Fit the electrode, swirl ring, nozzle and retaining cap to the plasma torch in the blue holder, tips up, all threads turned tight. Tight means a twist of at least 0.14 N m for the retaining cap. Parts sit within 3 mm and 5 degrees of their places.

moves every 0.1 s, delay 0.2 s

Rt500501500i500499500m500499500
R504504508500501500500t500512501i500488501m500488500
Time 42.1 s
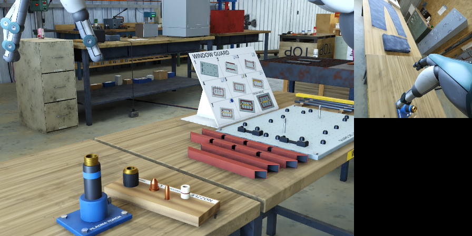C515 R459513388500600499400500507096t515488623i521606624m504606625e567502385

R511510520500504500500t500512501i500486501
R518516531500506500500t500514501i500487500m500488500
R521521536500507500500t500512500i500488500m500488500
R522525539500508500500t500512500i500488500m500488500
R522527539500508500500t500512500i500488500m500488500
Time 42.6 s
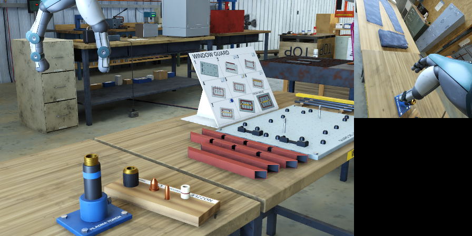C515 R465520399500600499401500515069t515505625i521588625m504590625e578495387

R521529538501507500500t500511500i500488500m500488500
R520531538501507500500t500510500i500488500m500488500
R519532537500507500500t500509500i500495500m500488500
R519533536500507499500t500509500i500495500m500495500
R519535535500507500500t500503500i500496500m500495500
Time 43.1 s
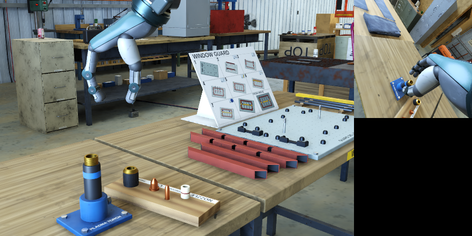C515 R476534417499600499404500528037t515520625i521570625m504573626e589491389

R519536534500507500500t500504500i500497500
R519536533500507500500t501508498i500494499m500495499
R518537533500507500500t500502500i500499500m500499500
R517538532500507500500i500501500
R517539530501506500500
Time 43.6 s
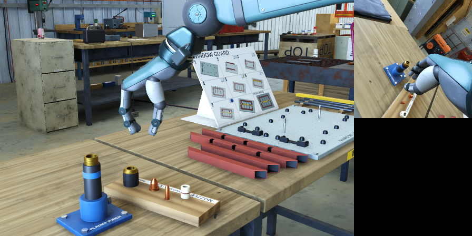C515 R486554435500600499409500541020t516529624i521564625m504565625e594490391

R516540529501506500500m500501500
R515540528500506499500
R513536524500505499500
R511530518500504500500
R507518511
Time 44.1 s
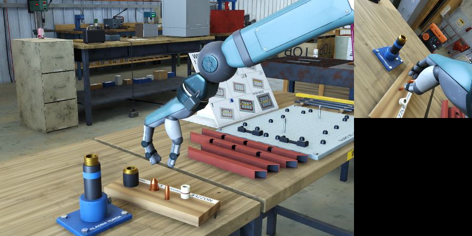C515 R495578451500600499415501552024t515528625i521566625m504566625e591491397

R503507505
hold
R501500500500500500500
Rt500502500i500499500m500499500
R499504500t500504500
R498510498t500508498i500496499m500498499
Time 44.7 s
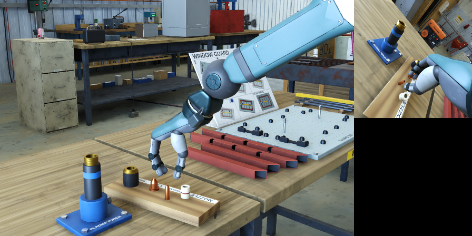C515 R496582453500600500416500554024t515528625i521566625m504566625e590492398

R497515498500499500500t500503500i500498500m500499500
R498518498t500505498i500497499m500498499
R499517499t500499500i500501500m500500501
R500513500t500497501i500500501m500499501
R500508500m500499500
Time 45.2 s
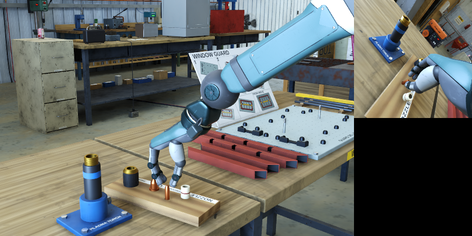C515 R496589453500600500415500553015t515534624i521563625m504564625e587493400

hold
Rt500499500
Rt500506499i500493499m500495500
R500500500t500506500
Ri500494500
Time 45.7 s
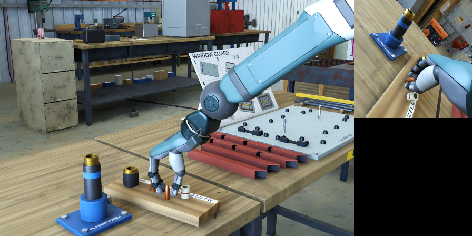C515 R495592453500600500415500553017t515531625i521563626m504563625e586494401

Rt500504500i500496500m500495500
Rt500505500i500495500m500495500
Rt500500499i500499500m500495500
Rt500499500m500495500
Rt500505498i500496498m500500499
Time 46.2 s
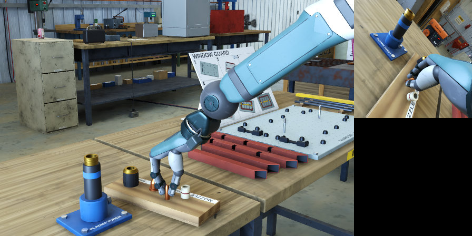C515 R495592453500600500415500553003t515537625i521556626m504555625e586494401

Rt501510498i500494498
Rt501508498i500496499
Rm500499499
Rt500504499m500497499
hold
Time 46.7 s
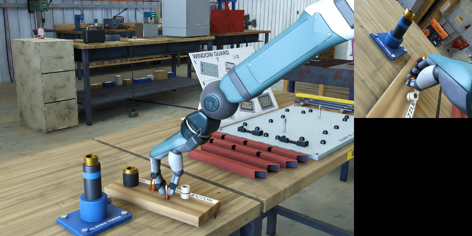C515 R495592453500600500415500553001t515539624i522555626m504556625e586494401

hold
R500498500
R500488500t501506498
R500476500i499496498
R496465498500499500500
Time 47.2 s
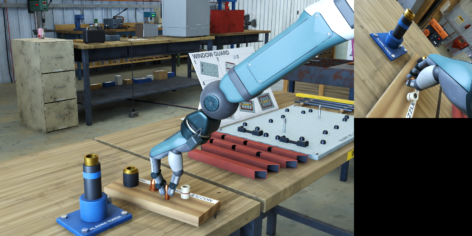C515 R495592453500600500415500553001t515538624i522554626m504555625e586494400

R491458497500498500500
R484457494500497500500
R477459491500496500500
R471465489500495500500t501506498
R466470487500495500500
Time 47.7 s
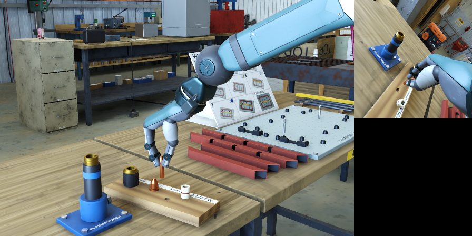C515 R490571451500600500414500550001t515539624i521554625m504555625e589492397

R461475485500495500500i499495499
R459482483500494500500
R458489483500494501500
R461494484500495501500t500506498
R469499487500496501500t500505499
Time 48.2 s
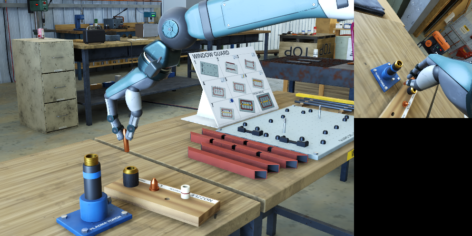C515 R470557444501600500409500541000t516540624i521552625m504554625e577498399

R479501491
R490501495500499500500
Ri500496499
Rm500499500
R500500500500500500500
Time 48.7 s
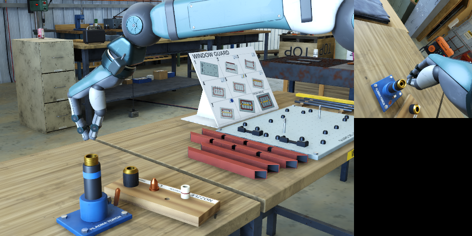C515 R458557439501600500407501536000t515542624i520553625m504553624e569502400

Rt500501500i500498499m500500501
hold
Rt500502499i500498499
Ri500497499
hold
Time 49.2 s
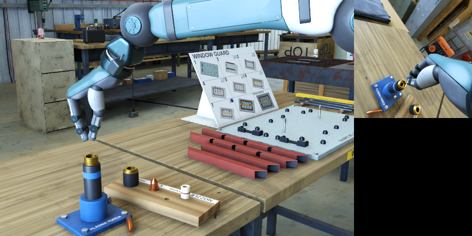C515 R458557439501600500407501536000t515541624i521552625m504552625e569502400

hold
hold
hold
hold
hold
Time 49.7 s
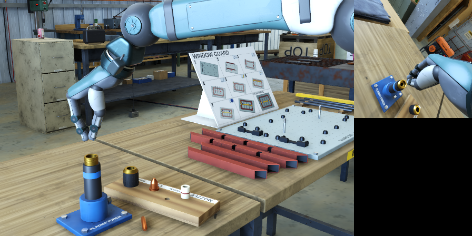C515 R458557439501600500407501536000t515541624i521552625m504553625e569502400

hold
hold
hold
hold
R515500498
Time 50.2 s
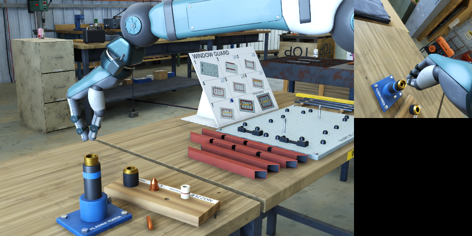C515 R458557439501600500407501536000t515541624i521552625m504553625e569502400

R530504495500501500500t500496500i500504500m500505500
R538515493t500486501i500514501m500514501
R538529494500502500500t500481501i500515500m500515500
R536538495t500484501i500516500m500515500
R533541495500501500500t500491500
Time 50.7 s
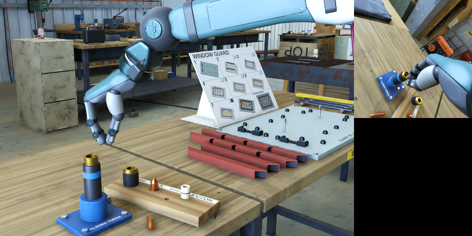C515 R470562436500600500407500537012t515533624i521560626m504561626e581495396

R528545496500501500500
R522546497
R514540498
R507531499
R502517500
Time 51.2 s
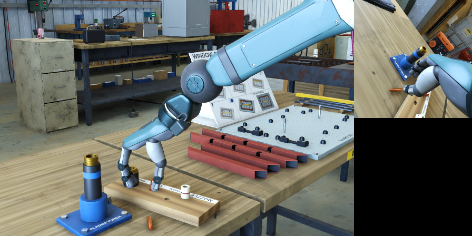C515 R486585434500600501408499539036t515521624i521572625m504573625e586493395

R501506500
hold
hold
R499505501
R500511501500501500500
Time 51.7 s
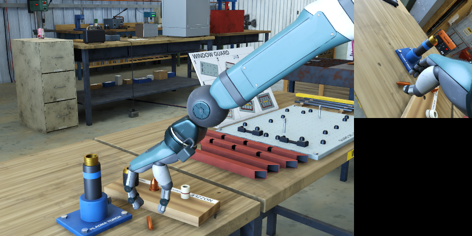C515 R487592434500600500408500539036t515521624i521573625m504573625e584493396

R500514500
R500514500
R500513500500500500500
R500511500
R500506500
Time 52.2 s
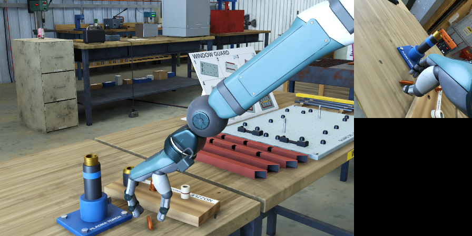C515 R487597434500600500408500540036t515521624i521573625m504573625e581495397

hold
hold
Rt500506500i500495500m500495500
hold
Rt500506500i500495500m500495500
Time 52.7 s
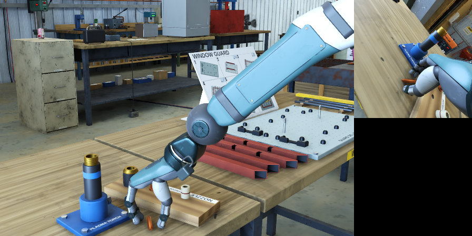C515 R487600434500600500408500540034t515522624i521571625m504572625e580496397

Rt500505500i500495500m500495500
Rt500504500i500495500m500495500
Rt500504500i500495500m500495500
Rt500504500i500495500m500495500
Rt500504500i500495500m500495500
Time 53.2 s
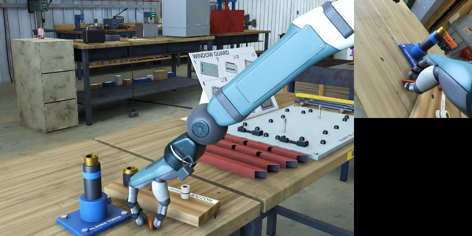C515 R487600434500600500408500540019t515530624i521564625m504564625e580496397

Rt500505500i500495500m500494500
Rt500505500i500496500
Rt500502499i500498499m500499499
Rt500505498i500497499m500499499
Rt500508497i500495498m500498498
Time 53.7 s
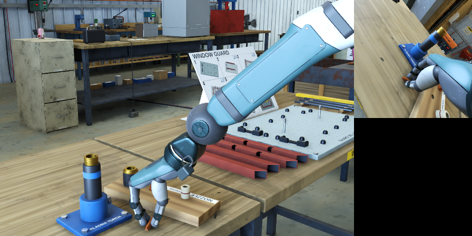C515 R487600434500600500408500540007t515535625i521557626m504558626e580496397

hold
Rt501508498i499494498m500496499
hold
Rt500504499i500497499m500498500
Rt500503499
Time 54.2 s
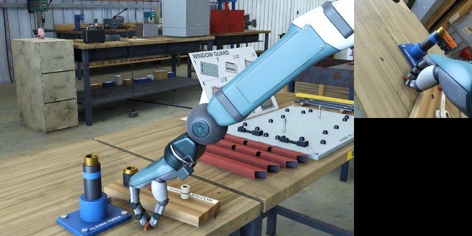C515 R487600434500600500408500540003t515538624i521555625m504557625e580496397

hold
Rt500503499i500498499
Rt500501500i500499500m500499500
Rt500499500i500501500m500501500
Rt500497500i500503500m500504500
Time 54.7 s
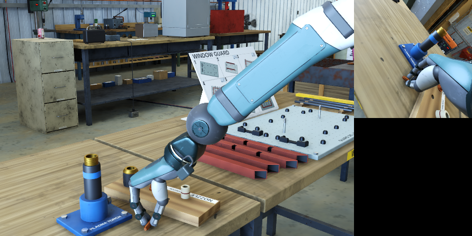C515 R487600434500600500408500540004t515537624i521555625m504557625e580496397

Rt500495500i500506500m500506500
Rt500493500i500509500m500508500
Rm500505500
hold
R500499500i500501501
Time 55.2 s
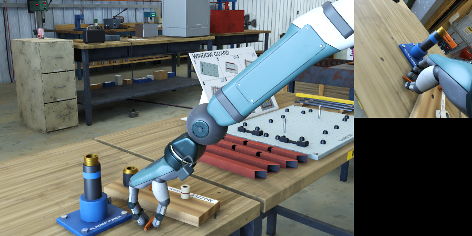C515 R487600434500600500408500540020t515530624i521564625m504565625e580496397

R500491500
R500482500t500494500i500506500m500506500
R500480499t500486500i500514500m500514500
R500484499
R499490500
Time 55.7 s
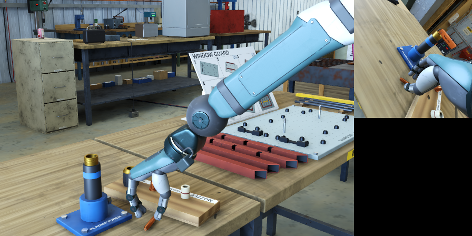C515 R487594434500600500408500540033t515523624i521571625m504571625e583494396

hold
hold
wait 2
Rt500497501i499504501m501496498
Rt500489501i497513501m501479488
Rt500480500i495520499m501467469
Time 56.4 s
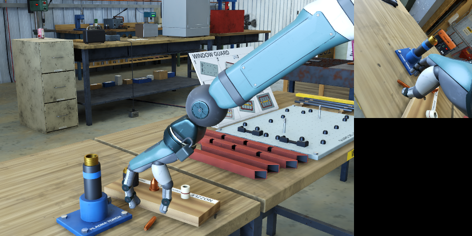C515 R486592434500600500408500540050t515514624i521580626m504578625e584494396

Rt500478498i495520497m502472460
Rt500484498i497514497m501486467
hold
Rm500498493
Rm500500495
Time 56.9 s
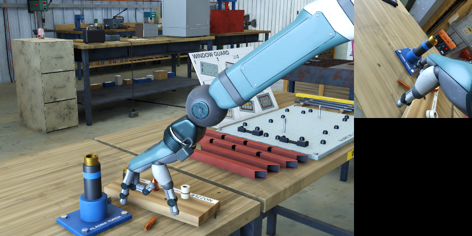C515 R486592434500600500408500540070t515489623i516605624m506543581e584494396

hold
hold
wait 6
Rt500502501i499495502
Rt500511501i499482499
Rt500512501
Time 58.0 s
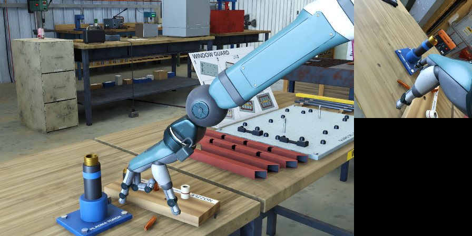C515 R486592434500600500408500540071t515488623i516606624m506543574e584494396

Rt500513501i500488494
Ri501488484
Ri501489486
Rt500500497i501491490
Rt500504493i501491497
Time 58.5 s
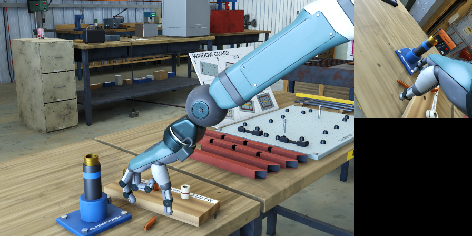C515 R486592434500600500408500540041t515504625i516578610m506543574e584494396

Rt501510486i502489500
Rt501511484i501495500
Rt501510488i501496500
Rt501509494
Rt501510498i500498500
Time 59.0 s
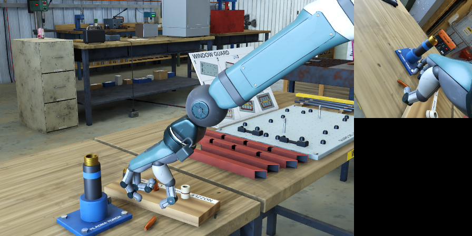C515 R486592434500600500408500540023t516517608i518567608m506543574e584494396

Rt500502499i500499499
Rt500498500i500499500
Rt500502500
hold
Rt501505500
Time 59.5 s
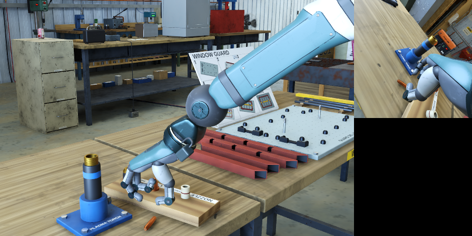C515 R486592434500600500408500540016t517522607i518565608m506543574e584494396

Rt500501500
R501503500501499500500t500502499i500497499m500500499
R501508500501498499500t500500499i500500499m500501500
R500511501501498499500t500501500i500501500
R500512501501498500500t500502500
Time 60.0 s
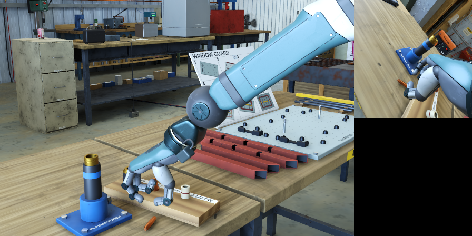C515 R487593434500600501408500539011t517527606i518564608m506543574e584494396

R501512501501498500500
R501511501501499500500t500501500
R501512501
R501512500
R500511500
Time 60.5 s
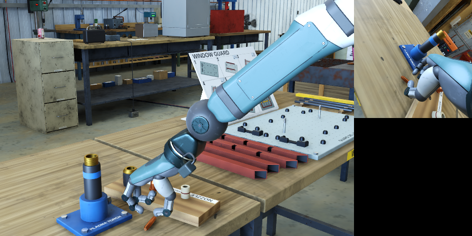C515 R487600434501600503407500536011t517529606i518565608m506544574e580495397

R500510500
R500507500
hold
hold
hold
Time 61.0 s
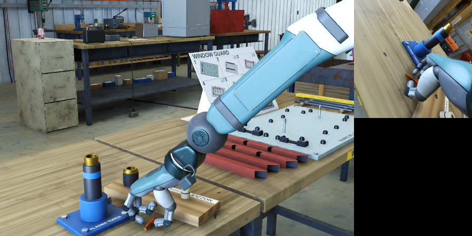C515 R487604434501600503407500536011t517529606i518565608m506544574e578497398

hold
hold
hold
R500501500
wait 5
Rt500505500i500495500
hold
Ri500495500
Ri501495500
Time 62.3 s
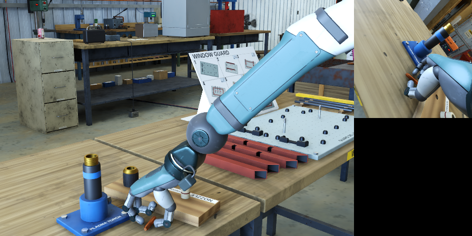C515 R487604434501600503407500536007t517531606i518563608m506544574e578497398

Ri501495500
Rt501501500i501495500
Rt500503500i500495500
Rt500503500i500495499
Rt500499500i500499499
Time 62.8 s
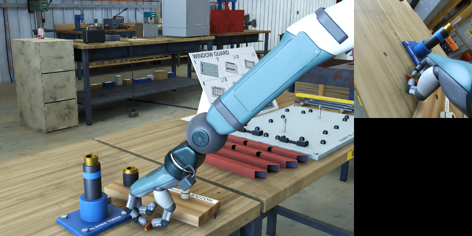C515 R487604434501600503407500536000t518534606i519556608m506544574e578497398

Rt501501498i501497497m500500498
Rt501502498m500500497
Rt500504498i500496498m500500497
Rm500500497
R500501500m500500497
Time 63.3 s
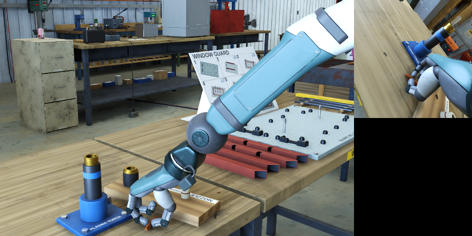C515 R487604434501600503407500536000t518534606i519555608m506544572e578497398

Ri501496498m500500497
R500500500m500500497
hold
Rm500500497
hold
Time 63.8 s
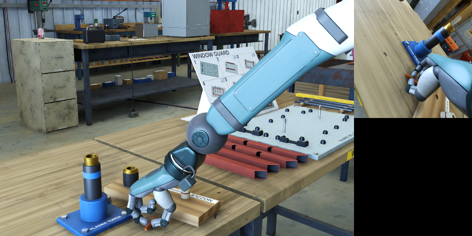C515 R487605434501600503407500536000t518535606i519555608m506544568e578497398

hold
hold
hold
R501496500
R501493500
R500491501
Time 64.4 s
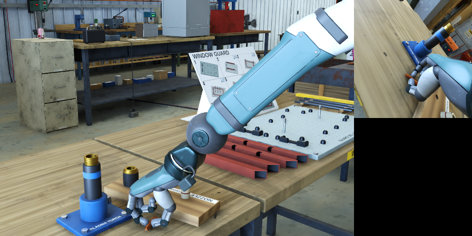C515 R487604434501600503407500536000t518535606i519555608m506544565e578497398

R500491501
R500490500
R500490500
R500491500
R500491500
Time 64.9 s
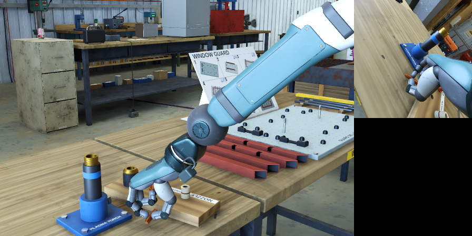C515 R487599434501600503407500536000t518535606i519555608m506544565e581495397

R500491500
R500491500
hold
R500498500
hold
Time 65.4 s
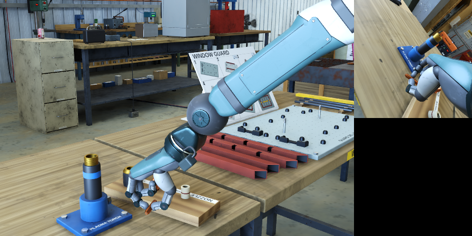C515 R487595434501600503407500536000t518535606i519555608m506544565e583494396

hold
R500495500
R500490500
R500488500
R500488500
R500487500
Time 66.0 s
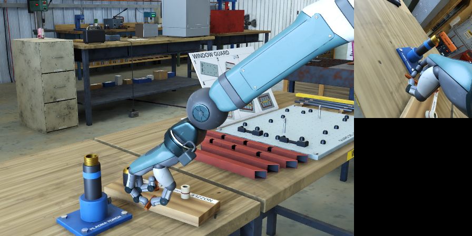C515 R487592434501600503407500536000t518535606i519555608m506544565e584494396

R500486500
R499487500
R498488500
R498487501498505505500
R499487501495511510500
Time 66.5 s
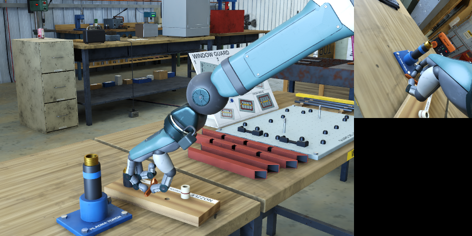C515 R487586434501600503407500536000t518535606i519555608m506544565e587492395

R500487501494513512500
R499488502494512513500
R498489502494512513500
R498489502493512513500
R497489502493511513500
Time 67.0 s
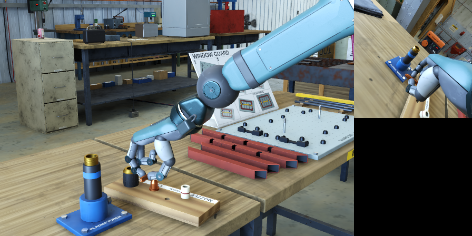C515 R485579434483599496416488552000t518535606i519555608m506544565e592490392

R496489502493510513500
R496490501492510513500
R496490501491510514500
R495491502492509514500
R495491502492508514500
